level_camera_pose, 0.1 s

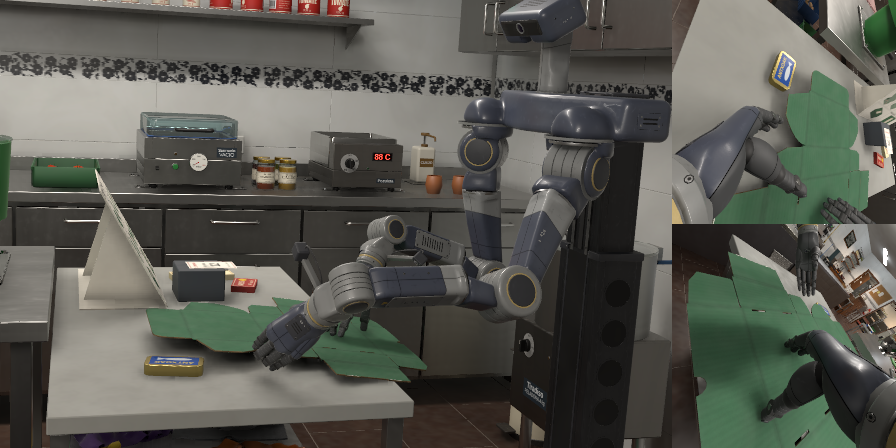R 61 530 1941, -14 99 -7, -47 -13 -87, 96, tips 15 -13 123, 21 106 124, 4 106 125, -13 107 122, -28 104 102. L -68 463 1667, -7 32 94, 78 -57 25, 96, tips 15 12 123, 21 -106 124, 4 -106 126, -13 -107 122, -28 -104 102. Base. Camera 544, 1 16 99, 100 -5 0
R515633735486599493453487413096t500500500i500500500m500500500r500500500l500500500 L483616667493532594578443525096t500500500i500500500m500500500r500500500l500500500 B500500500

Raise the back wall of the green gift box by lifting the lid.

R516634735468594488456474414096t500501500
